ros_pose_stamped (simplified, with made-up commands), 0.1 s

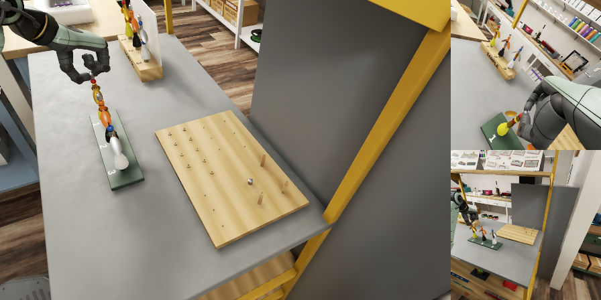R 574 139 160, 6 1 -100, 98 19 6, 0, tips 22 41 129, 25 67 130, 8 54 76, -13 51 67. Base. Camera 408 -553 570, 48 51 -72, 77 -64 6
pose: {position: {x: 0.5744, y: 0.1394, z: 0.1597}, orientation: {x: 0.635, y: 0.772, z: 0.021, w: 0.021}}
gripper: {position: 0.0000}
thumb: {thumb_x: 0.0219, thumb_y: 0.0413, thumb_z: 0.1285}
index: {index_x: 0.0247, index_y: 0.0668, index_z: 0.1302}
middle: {middle_x: 0.0081, middle_y: 0.0538, middle_z: 0.0760}
ring: {ring_x: -0.0133, ring_y: 0.0515, ring_z: 0.0674}
base: {forward: 0.0000, left: 0.0000, turn_left: 0.000}

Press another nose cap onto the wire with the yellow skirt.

pose: {position: {x: 0.5745, y: 0.1396, z: 0.1604}, orientation: {x: 0.635, y: 0.772, z: 0.021, w: 0.021}}
thumb: {thumb_x: 0.0230, thumb_y: 0.0473, thumb_z: 0.1266}
index: {index_x: 0.0259, index_y: 0.0599, index_z: 0.1269}
ring: {ring_x: -0.0133, ring_y: 0.0511, ring_z: 0.0676}
base: {forward: 0.0000, left: 0.0000, turn_left: -0.001}
